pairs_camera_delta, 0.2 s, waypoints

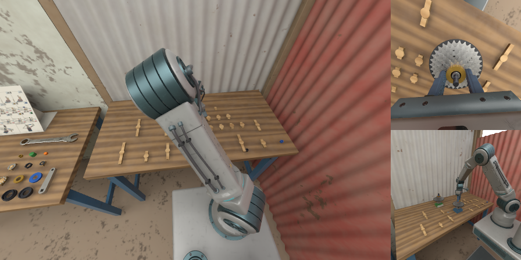R -9 -35 763, 0 61 79, -81 47 -36, 41. Base. Head -7 52. Camera 732, 0 -61 -79

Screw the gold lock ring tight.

position x=+1 y=+0 z=+0 rotation rx=+0.0 ry=+1.5 rz=+2.0 grip=-12 | base forward=+0 left=+0 turn_left=+0.0
